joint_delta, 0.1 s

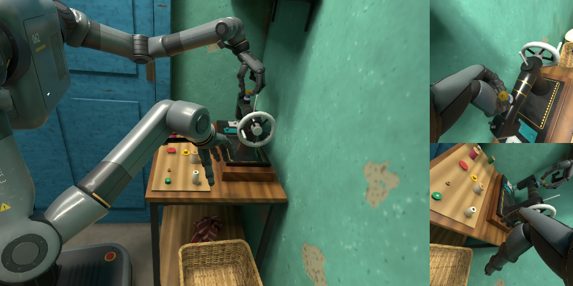R joints 8 29 -25 126 29 -75 -25, 519 -124 135, 30 -16 -94, 49 87 1, 96, tips 17 -13 122, 29 106 123, 6 107 125, -18 107 121. L joints 56 41 -32 83 65 -75 -3, 702 153 271, -1 1 -100, -76 65 1, 22, tips 19 -27 123, 25 -65 124, 6 -66 124, -13 -40 60. Torso joints 659. Base. Camera 332 -662 548, 27 82 -50, 96 -25 10

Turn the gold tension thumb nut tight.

Rt500500500i500500500m500500500r500500500 L478494462571306471839499t500500501i500501500m500500500r500500499 B500500500
